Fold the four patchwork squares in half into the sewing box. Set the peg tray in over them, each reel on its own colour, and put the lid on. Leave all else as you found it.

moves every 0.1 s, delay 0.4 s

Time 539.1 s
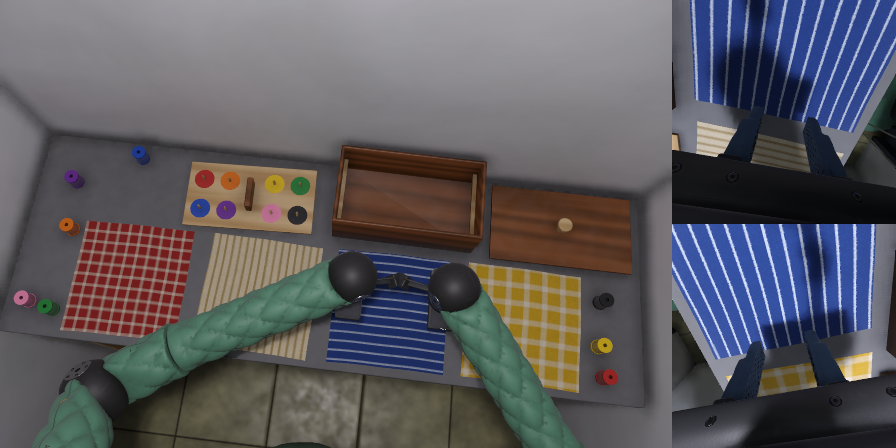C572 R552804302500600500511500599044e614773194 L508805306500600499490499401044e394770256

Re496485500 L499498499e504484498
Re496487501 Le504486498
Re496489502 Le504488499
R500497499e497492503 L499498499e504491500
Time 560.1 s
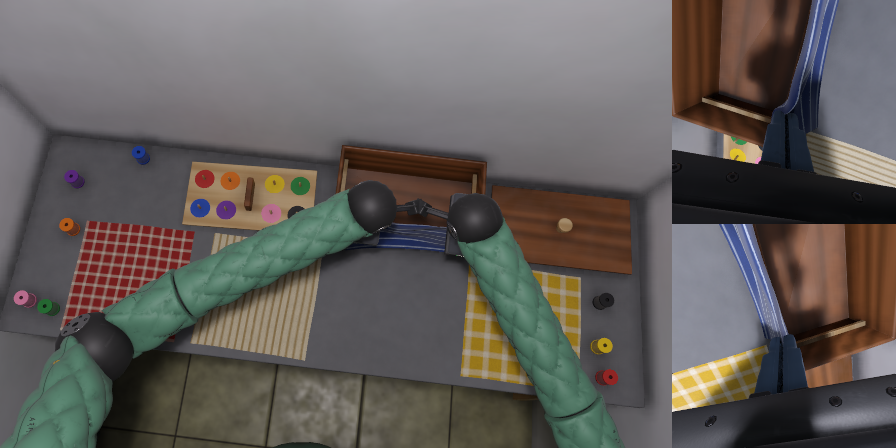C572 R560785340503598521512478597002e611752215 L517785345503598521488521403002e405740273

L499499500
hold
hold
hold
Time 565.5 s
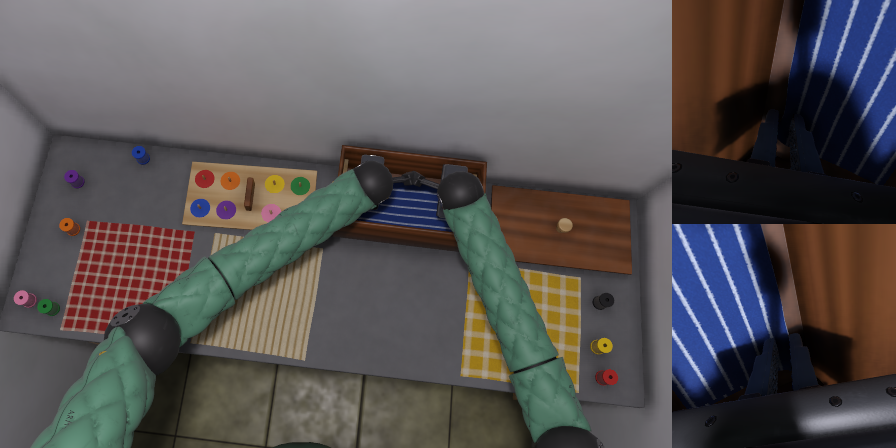C572 R564816372505592539511461591014e597756229 L521816378505592539488539409014e423738275

R499473495497500500500 L499472495497500501500
R499472493496500500500 L498472493496500501500
R499469491495500501500 L498470491495500500500
R498467489494500501500e501495510 L497468489494500500500
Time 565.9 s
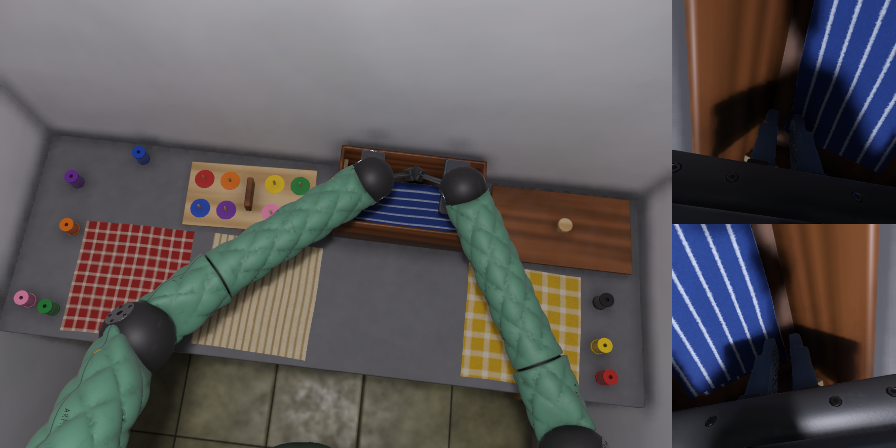C572 R564810373505592539511461591014e598754230 L521810378505592539488539409014e421737276

R497468486494500501500 L497468486494500501500
R496471484494500501500 L497470484494500501500
R497475483495500500500 L497475483495500501500
R497481482495500500500 L497481482495500501500
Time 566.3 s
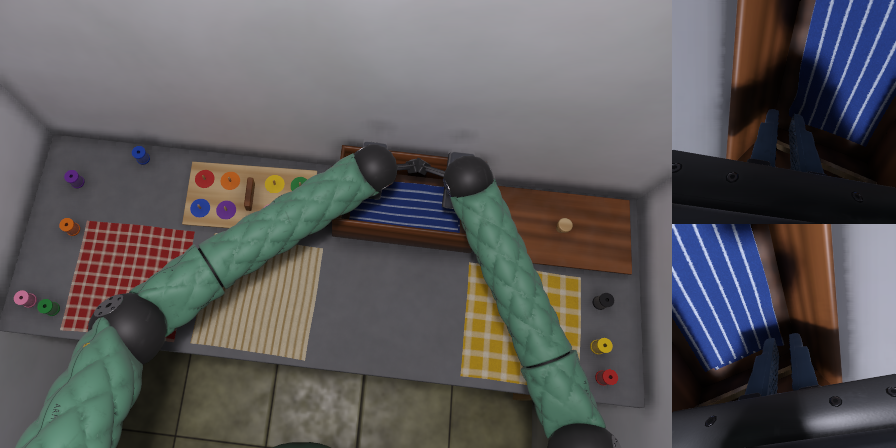C572 R564798370504594534511466593014e602752231 L520798375505594534488534407014e418734279

R497486483496500500500 L497486484496500501500
R498489486497500501500 L498489487497500500500
R498493490498500501500 L498492490498500500500
R498495494498500500500 L498495493498500500500
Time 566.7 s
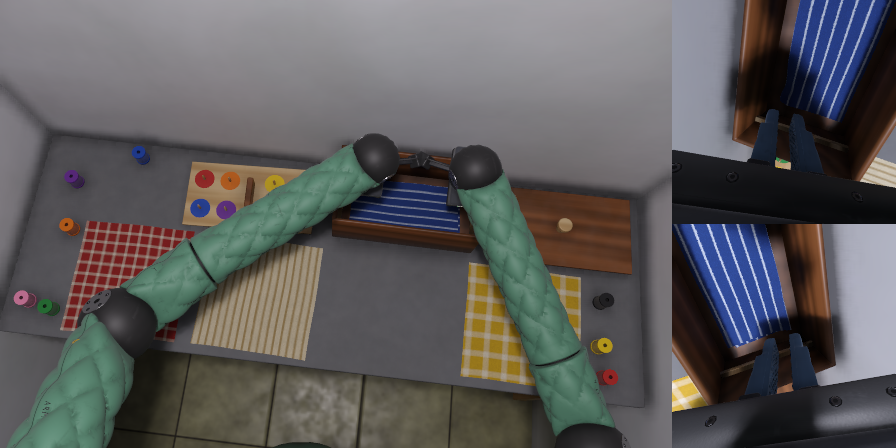C572 R563787364503596526512474596014e604750231 L520787369504596526488526404014e414732280

L499497496
R499497498
hold
hold
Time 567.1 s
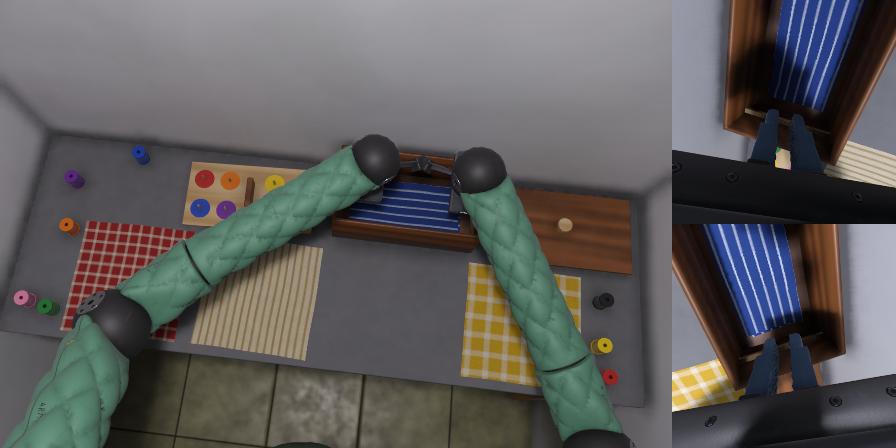C572 R562782358502598522512478597014e606750230 L519782364503598522488522403014e412732280

hold
Re485508504
R499498500e473516501
Re467519500
Re466519500
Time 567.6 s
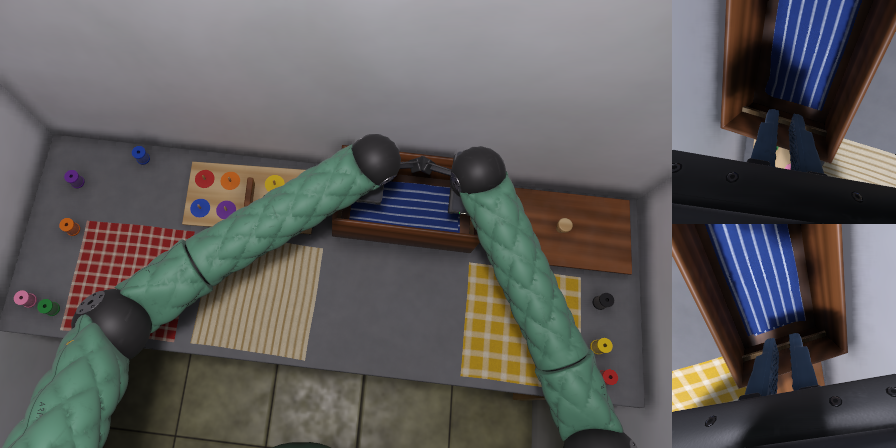C572 R562782358503598521512479597014e606749230 L519782363503598521488521403014e412732280

Re465518501
Re465516502
Re463515502
Re463513503
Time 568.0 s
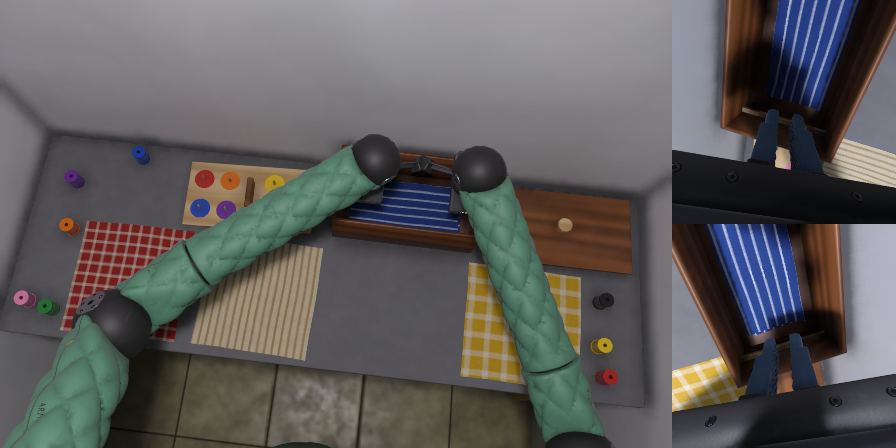C572 R562782358502598521512479597014e598755229 L519782363503598521488521403014e412732280

Re472509504
R499498499
hold
hold
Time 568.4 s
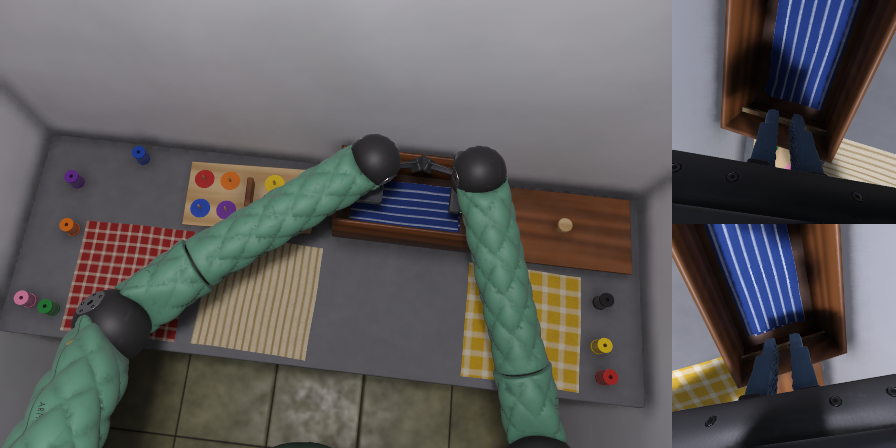C572 R562782358502598521512479597014e584762227 L519782363503598521488521403014e413732280

hold
hold
R499498495500500500530 L499498495500499500530
R500497491 L499497491
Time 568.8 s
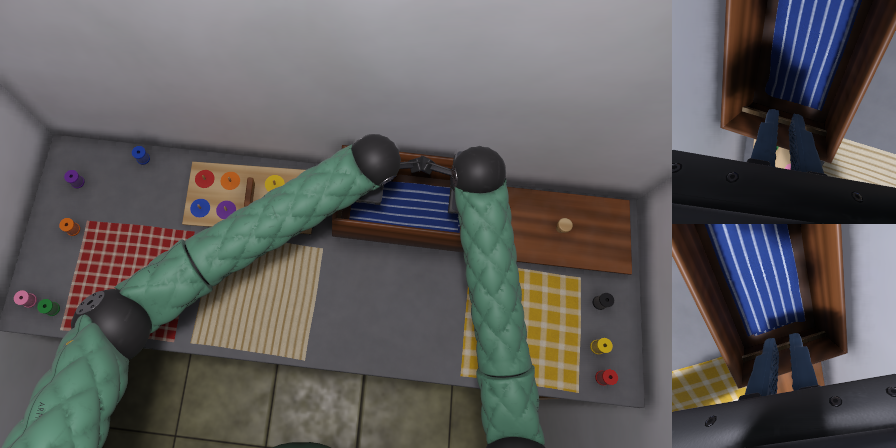C572 R562782358503598521512479597014e578765226 L519782363503598521487521403014e413732280

R502497483 L499497484
R503497476499500500500 L500497477499500500500
R504497468e504505481 L501497468
R507497462498500500500e505506475 L503497462498500500500
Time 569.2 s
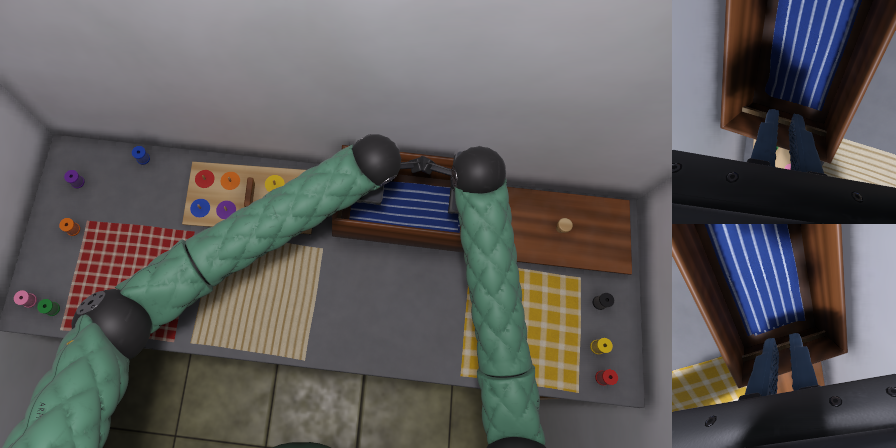C572 R562782357503598520512479597020e578765226 L519782363503598521488521403015e413733280

R513499458e509504472 L509499459498500501500
R519501459498500500500e514502471 L517502459497500501500
R526505461497500501500e516500471 L524504461497500501500
R531506465496500501500e517498475 L527506466497500500500
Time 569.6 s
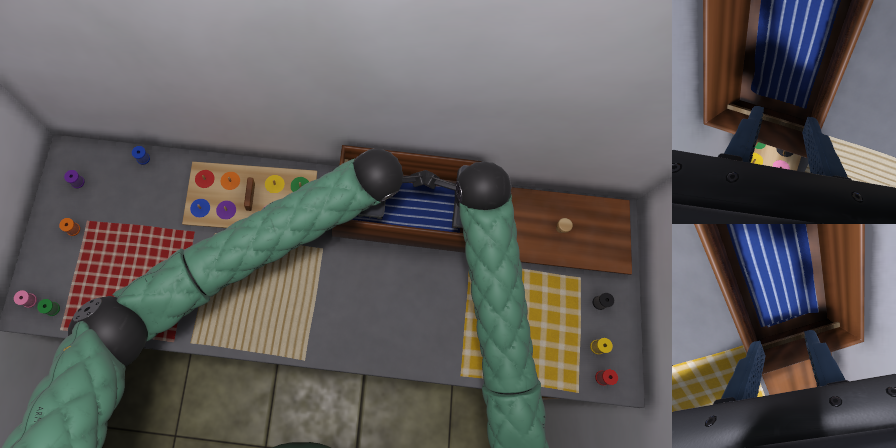C572 R564781348503598520512480597044e580767218 L520781354503598520488520403044e410736277

R533507469496500500500 L529507470497500500500
R535508470497500500500 L532508470497500500500
R535507471497501500500 L532506472497500500500
R535506470497501500500e516495478 L532507471497501500500
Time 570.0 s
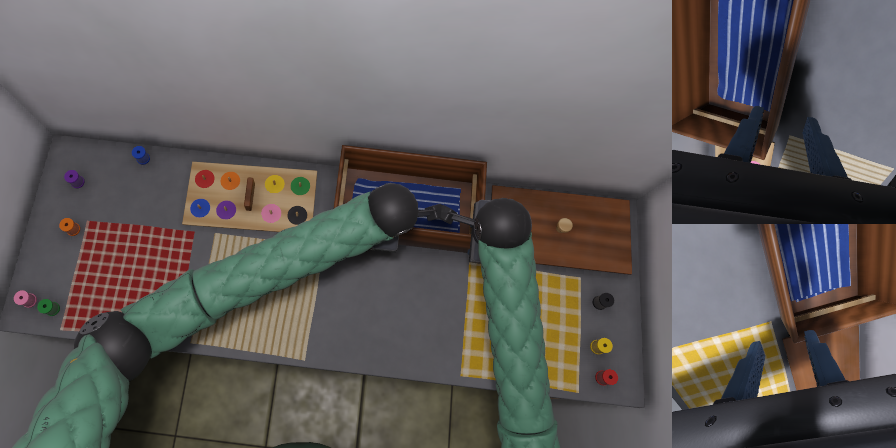C572 R572782331502599517512483598044e586769203 L526782337502599516488516402044e413741272

R535507471497500500500e515495478 L533507471497500500500
R534508471497500500500e515494479 L532507472497500501500
R535508472497500500500e515492480 L532508473497500501500
R535510473497500500500e515492481 L533510474497500500500
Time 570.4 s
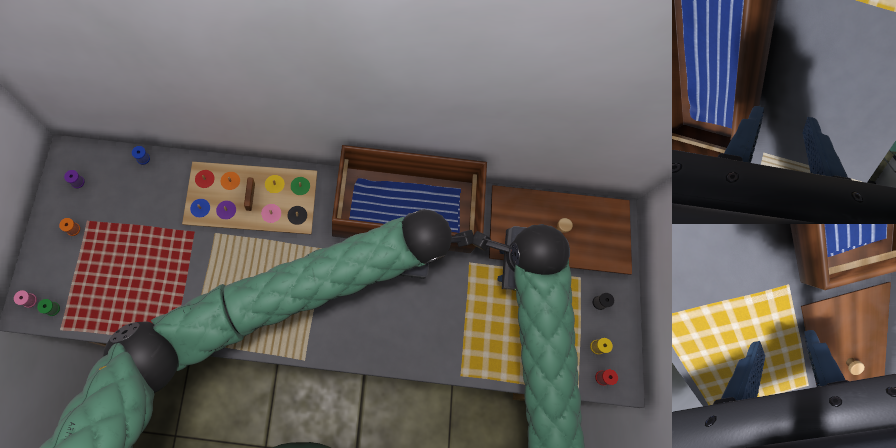C572 R587786319501599512512488598044e594767191 L540786325501599512488512401044e423744269

R535513474497500500500e514492482 L534513474
R534515475497501500500e513492484 L533515476498501500500
R532517478497501500500e511493487 L531517479497501500500
R529519481497500500500e509494491 L529519481497500500500e534495492
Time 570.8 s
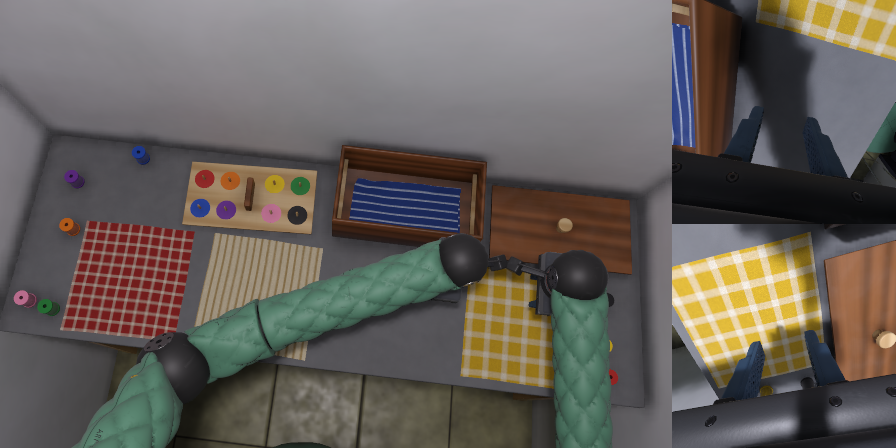C572 R602790307501600508513492599044e601764180 L554790313500600507488507401044e436745265

R524517485498500500500 L524518485498500500500e528490499
R519513489498500500500 L518514489498500500500e522486506
R511509493 L511509493e515487508
R506505495 L507504495e512489507
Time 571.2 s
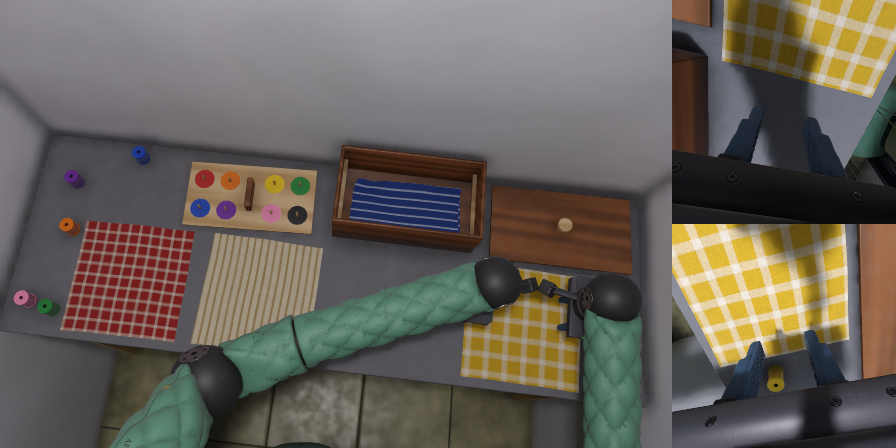C572 R617797297500600504513496599044e606761170 L569797304500600503487503401044e449746260

R502501497 L502500497e509493503
hold
hold
hold
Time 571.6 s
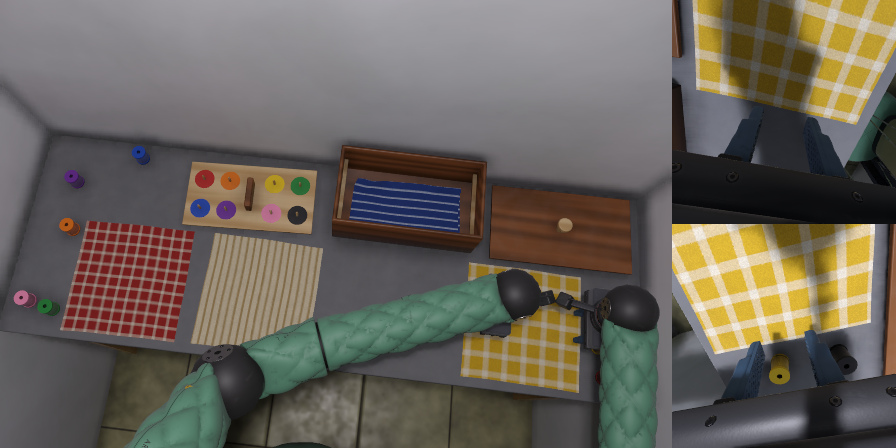C572 R626804293500600500513500599044e608760167 L578804299499600500487500401044e457742261

R499501499 L499501500
R499504499 L499504500
R499509499 L499510499
R499515499 L499515498e508494502
